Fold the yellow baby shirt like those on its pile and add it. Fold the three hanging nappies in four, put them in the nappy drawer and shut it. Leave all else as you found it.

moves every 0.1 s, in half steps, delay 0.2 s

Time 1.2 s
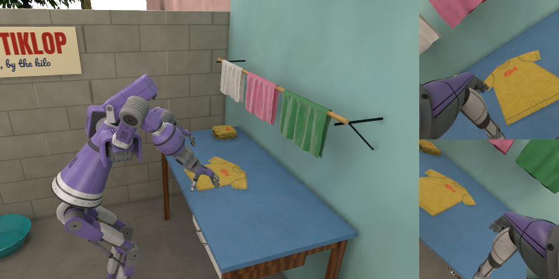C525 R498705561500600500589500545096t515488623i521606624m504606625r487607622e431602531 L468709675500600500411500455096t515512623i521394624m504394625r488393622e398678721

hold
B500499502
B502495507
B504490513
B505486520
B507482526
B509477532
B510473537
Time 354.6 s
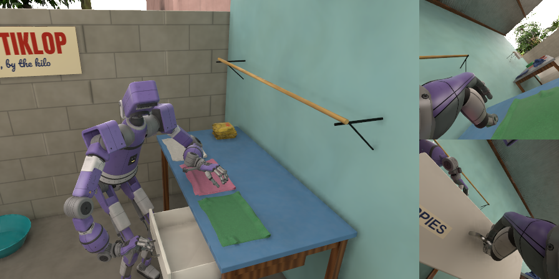C525 R437777535593537495537407499000t516540623i521550622m505557624r487560621e361714529 L519719591556568454447573543035t515478624i521428625m504428625r487427622e480718699

R488496497
R488496497r500497499
R488496497
R488496497
R485496497
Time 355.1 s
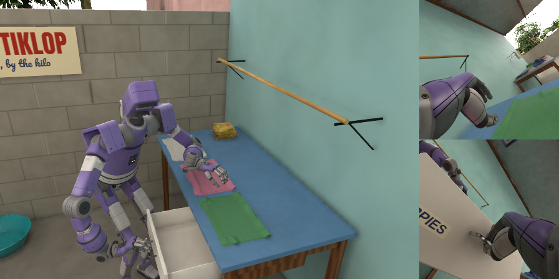C525 R434777534593537495537407499000t516540623i521550622m505557624r487560621e360713529 L519719591556568454447573543035t515478624i521428625m504428625r487427622e480718699

R485496497
R488496497
R488496497
R486496495
R485496497
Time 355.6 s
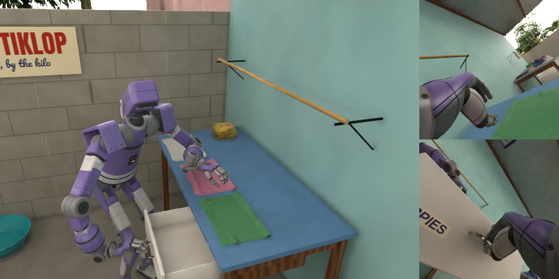C525 R431777533593537495537407499000t516540623i521550622m505557624r487560621e359713529 L519719591556568454447573543035t515478624i521428625m504428625r487427622e480718699

R488496497
R488496497
R485496497
R485496497
R488496497
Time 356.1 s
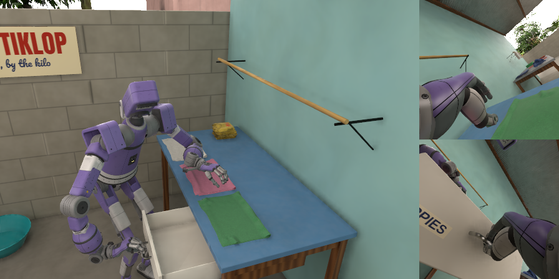C525 R428777532593537495537407499000t516540623i521550622m505557624r487560621e358713529 L519719591556568454447573543035t515478624i521428625m504428625r487427622e480718699

R488496497e502494493
R488496497e505492491
R488496497e504492492
R485496497m500493497e501494494
R481496495e501492494
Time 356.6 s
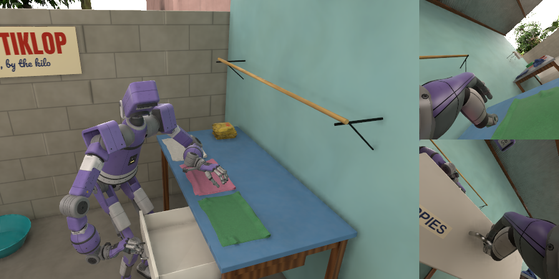C525 R425777531593537495537407499000t516540623i521550622m505557624r487560621e358712529 L519720591556568454447573543035t515478624i521428625m504428625r487427622e480718699

R500500500500500500500r501497499e497500500
R501498502r501496499e493498501
Rt503526487i499490496m500492497
hold
Rt503527487i498491496
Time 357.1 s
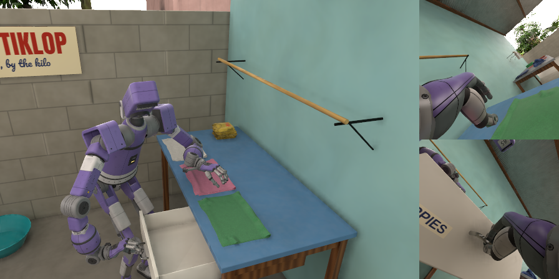C525 R425777531593537495537407499000t516541623i521551622m505558624r488561621e359712529 L519719591556568454447573543035t515478624i521428625m504428625r487427622e480718699

hold
R497496500501500502500t502521491i499493497m500494498r500497499
Rt501507497i501497499m500498499r500499500
Rt501500500i501500500m500501500r500501500
Rt500499500i501501500m500502500r500502500
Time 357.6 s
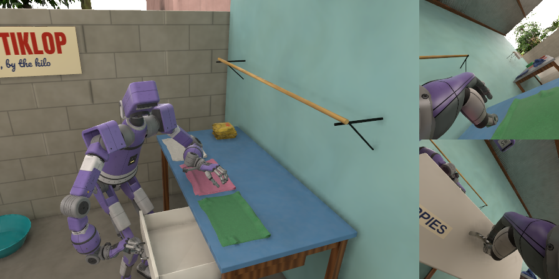C525 R425777532593537495537407499000t515540623i520550623m505557625r488560621e359712528 L519719591556568454447573543035t515478624i521428625m504428625r487427622e480718699

Ri501502500m500502500r500503500
Rt500500499i501502500m500503500r500503500
Rt500496499i501507500m500506500r500505500
Rt500490500i500512501m500507500r500507500
Rt499489501i499511502r500504500
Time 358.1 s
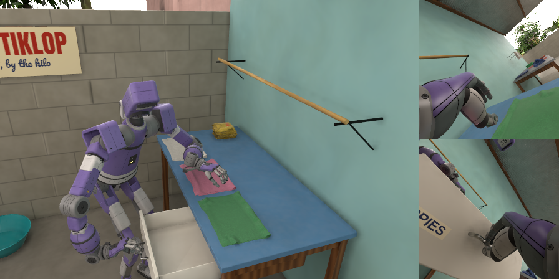C525 R425777531593537495537407498006t516536623i522553623m505560625r487564621e359711528 L519719591556568454447573543035t515478624i521428625m504428625r487427622e480718699

Rt499494501i499507501m499503500r500501500
Ri499504501
R498500501
R497500500
hold
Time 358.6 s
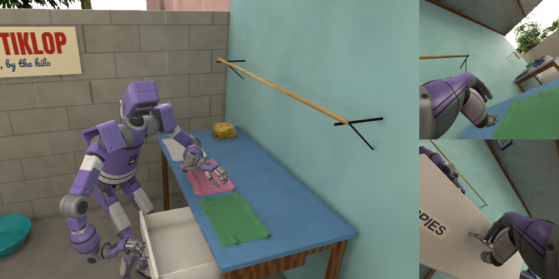C525 R425777531593538495538407498026t515526624i521566625m504567625r487568621e359711528 L519719591557568454447573543035t515478624i521428625m504428625r487427622e480718699

R497500500
R496498498
R496498498i500501500m500501500
R493498498
R486496495t500499500i500501500r500501500
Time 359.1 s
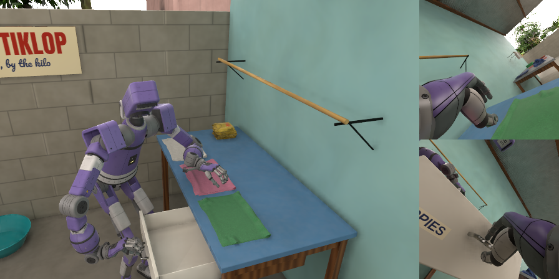C525 R424777531593538495538407498026t515526624i521567625m504567625r487568621e358711528 L519719591557568454447573543035t515478624i521428625m504428625r487427622e480718699

R478492494
R475490494i500501500m500501500r500501500e495486491
R474488492t500499500r500501500e497486490
R474486492t500498500i500501500m500502500r500501500e494484492
R479486496501500502500i500501500
